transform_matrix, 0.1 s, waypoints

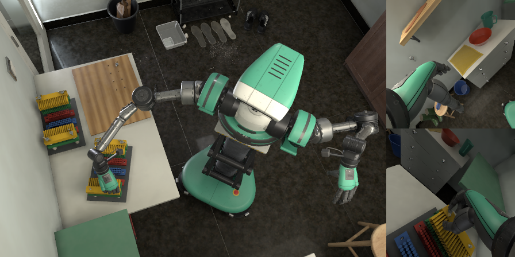R 525 -450 151, -1 0 -100, 60 80 0, 22, tips 15 18 124, 17 68 124, 6 43 74, -10 40 66, -21 39 60. L 196 402 482, 1 0 -100, -87 -50 -1, 96, tips 15 12 123, 21 -106 124, 4 -106 125, -13 -107 122, -28 -104 102. Base. Camera 783 -35 1766, -40 -12 -91, -43 90 7
right matrix: -0.802 0.598 -0.007 0.525 0.598 0.802 0.004 -0.450 0.008 -0.001 -1.000 0.151; gripper: 0.022; thumb: 0.015 0.018 0.124; index: 0.017 0.068 0.124; middle: 0.006 0.043 0.074; ring: -0.010 0.040 0.066; little: -0.021 0.039 0.060
left matrix: 0.495 -0.869 0.010 0.196 -0.869 -0.495 -0.002 0.402 0.007 -0.008 -1.000 0.482; gripper: 0.096; thumb: 0.015 0.012 0.123; index: 0.021 -0.106 0.124; middle: 0.004 -0.106 0.125; ring: -0.013 -0.107 0.122; little: -0.028 -0.104 0.102
base: 0.000 0.000 0.000

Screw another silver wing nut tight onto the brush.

right matrix: -0.805 0.593 -0.005 0.536 0.593 0.805 0.000 -0.444 0.004 -0.003 -1.000 0.143; gripper: 0.027; thumb: 0.015 0.019 0.124; index: 0.015 0.077 0.125; middle: 0.006 0.044 0.073; ring: -0.010 0.040 0.065
left matrix: 0.495 -0.869 0.009 0.198 -0.869 -0.495 -0.002 0.401 0.006 -0.006 -1.000 0.481
base: 0.000 0.000 0.001
